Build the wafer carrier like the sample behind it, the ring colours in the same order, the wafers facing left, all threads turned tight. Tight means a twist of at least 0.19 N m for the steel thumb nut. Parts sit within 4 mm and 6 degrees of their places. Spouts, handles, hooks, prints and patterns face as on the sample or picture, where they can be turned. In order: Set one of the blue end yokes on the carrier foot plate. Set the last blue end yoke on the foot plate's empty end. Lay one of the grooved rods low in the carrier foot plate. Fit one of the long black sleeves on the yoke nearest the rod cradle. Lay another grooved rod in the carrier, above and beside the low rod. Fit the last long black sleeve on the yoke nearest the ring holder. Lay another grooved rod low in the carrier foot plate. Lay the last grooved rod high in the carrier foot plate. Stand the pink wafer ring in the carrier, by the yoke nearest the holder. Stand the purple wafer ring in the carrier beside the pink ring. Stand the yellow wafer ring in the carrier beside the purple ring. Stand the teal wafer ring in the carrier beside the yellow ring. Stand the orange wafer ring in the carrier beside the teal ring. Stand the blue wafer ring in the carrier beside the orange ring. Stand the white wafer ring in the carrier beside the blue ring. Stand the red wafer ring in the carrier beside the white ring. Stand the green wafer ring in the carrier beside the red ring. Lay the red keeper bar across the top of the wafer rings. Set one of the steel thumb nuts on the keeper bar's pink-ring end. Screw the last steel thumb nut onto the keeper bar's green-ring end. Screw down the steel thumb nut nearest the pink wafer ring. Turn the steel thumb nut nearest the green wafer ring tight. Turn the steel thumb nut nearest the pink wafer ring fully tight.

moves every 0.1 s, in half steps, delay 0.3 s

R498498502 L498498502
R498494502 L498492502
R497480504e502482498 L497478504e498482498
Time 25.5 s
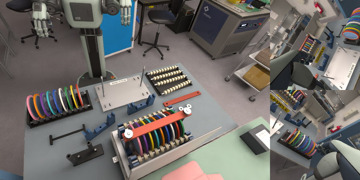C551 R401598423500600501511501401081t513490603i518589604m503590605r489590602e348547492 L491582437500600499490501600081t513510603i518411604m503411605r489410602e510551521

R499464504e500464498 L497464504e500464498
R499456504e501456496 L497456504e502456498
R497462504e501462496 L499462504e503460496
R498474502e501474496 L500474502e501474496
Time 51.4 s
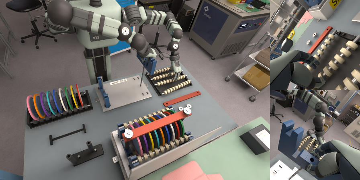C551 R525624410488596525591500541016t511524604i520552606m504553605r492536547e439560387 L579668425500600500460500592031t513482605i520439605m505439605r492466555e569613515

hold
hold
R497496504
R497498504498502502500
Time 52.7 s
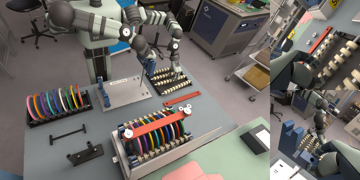C551 R525627411487596525592503539016t511524604i518552606m506553605r492537546e439562386 L579668425500600500460500592031t513482605i520439605m505439605r492466555e569613515

R496498501
hold
hold
R498496502 L500506502
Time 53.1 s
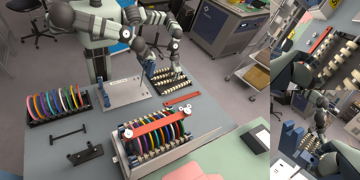C551 R525629411487596525593503538016t511524604i518552606m505553605r492537546e439562386 L579668425500600500460500592031t513482605i520439605m505439605r492466555e569613515

R496500501500498498500 L504516503500498500500
R496504501 L504526503
R496508499 L502528500
R498516500 L500526500
R498528502 L498520502
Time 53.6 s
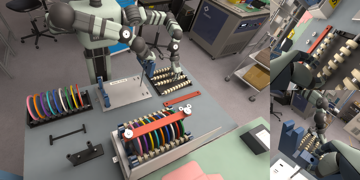C551 R525629411488596525592502539016t511524604i518552606m505553605r492537546e439563386 L580671425500600500459500591031t513482605i520439605m505439605r492466555e569613515

R496548501 L497512504
R496560501
R498566502
R498570502
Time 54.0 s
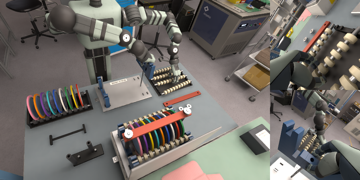C551 R525635411488596525592502539016t511524604i518552606m505553605r492537546e441566384 L580676425500600500459500591031t513482605i520439605m505439605r492466555e569613515

R496570501 L496496501
R496570501
R496568501
R498566502
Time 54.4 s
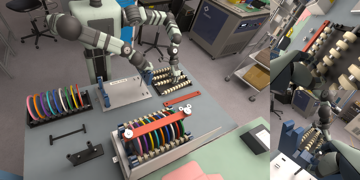C551 R525650410488596525592502539016t511524604i518552606m505553605r492537546e445575383 L580676425500600500459500591031t513482605i520439605m505439605r492466555e569613515

R498554502
R496542499e509542495
R496526501e505528497
R498514502
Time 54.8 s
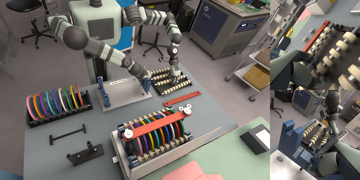C551 R525666411488596525592502539016t511524604i518552606m505553605r492537546e448583382 L580676425500600500459500591031t513482605i520439605m505439605r492466555e569613515

hold
hold
hold
hold
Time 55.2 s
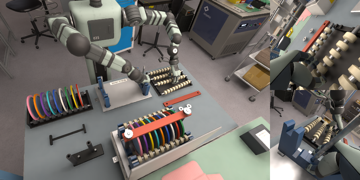C551 R525672410488596525592502538016t511524604i518552606m505553605r492537546e449588381 L580676425500600500459500591031t513482605i520439605m505439605r492466555e569613515

R496500501t503521492i500488495m499492497 L498500502t500498500i500501500m500501500
Rt501508498i500496499m500497499 Lt500494500i500505500m500505500
Rt500499500i499500500m500501500
Ri499501500 Lt500495500i500505500m500505500
Rm500501500 Lt500496500i500505500m500505500
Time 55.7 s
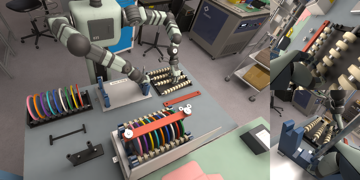C551 R525672410488596525592501539017t511523604i519552606m505553605r492537546e449588381 L580677425500600500459500591027t513480605i520440605m505441605r492466555e569613515

Rt500499500i500501500 Lt500496500i500505500m499500500
Rt500497500i500503500m500503500 Lt500499500i500501500m500501500
Rt501494500i500508500m500507500r500499502 Lt500492497i499503498m500504498r500500499
Ri501507500m500507500r500498505 Lt501484494i499507497m500508497r500500497
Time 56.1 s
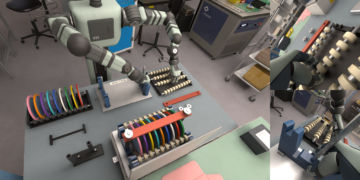C551 R525672411488596525592502539021t511522604i518554606m505555605r492537546e449588381 L580677425500600500459500591018t513476605i520446606m505445606r492466555e569613515

Rt501498500m500504500r500498506 Lt502479492i498510497m500510496
R498496500t501500500r500498505 L498494502t502481493
R499478496i501500500r500499504 L498478502t501485495i499508498m499508497r500500498
R500458490500502500500 L496458501t501489497i500507498m499507498r500500498
